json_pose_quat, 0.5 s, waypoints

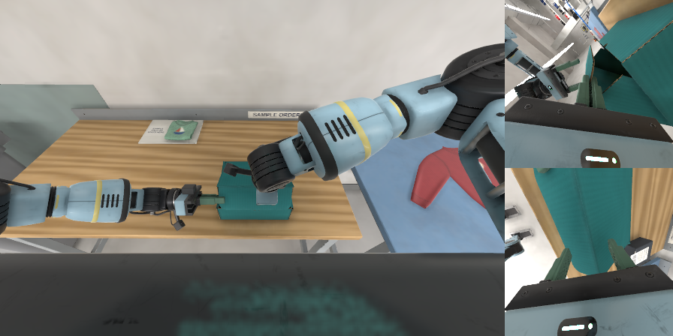R 393 -33 194, 40 0 -92, 92 0 40, 69. L 381 97 150, 1 -100 -1, 85 1 -53, 2. Base. Head 0 50. Camera 107 0 626, 64 0 -77, 0 -100 0
{"right": {"position": [0.393, -0.033, 0.194], "rotation": [0.146, 0.693, 0.691, 0.144], "gripper": 0.069}, "left": {"position": [0.381, 0.097, 0.150], "rotation": [0.344, 0.342, 0.623, -0.613], "gripper": 0.002}, "base": [0.000, 0.000, 0.000], "head": [0.000, 0.871]}

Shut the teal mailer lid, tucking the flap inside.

{"right": {"position": [0.395, -0.032, 0.190], "rotation": [0.140, 0.694, 0.693, 0.138], "gripper": 0.072}, "left": {"rotation": [0.345, 0.345, 0.624, -0.610], "gripper": 0.003}}
